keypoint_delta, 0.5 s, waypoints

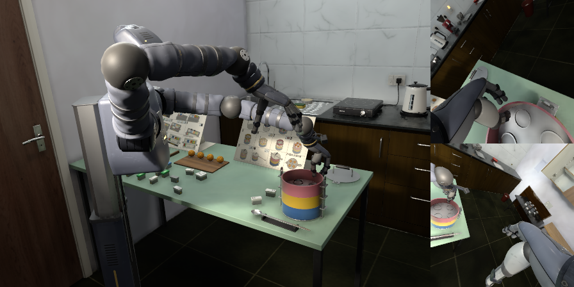R 149 300 946, 0 100 0, 100 0 7, 96, tips 15 -12 123, 21 106 124, 4 106 125, -13 107 122, -28 104 102. L 376 617 1302, -17 98 -8, -89 -19 -42, 20, tips 15 -29 124, 23 -64 125, 6 -64 126, -10 -40 63, -21 -39 58. Base. Camera 764, -2 33 94, 100 7 0

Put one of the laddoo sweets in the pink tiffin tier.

R499500500501500500501499500 L441462571510503503501500501t500500500i500500500m500500500r500500503l500500501 B500500500
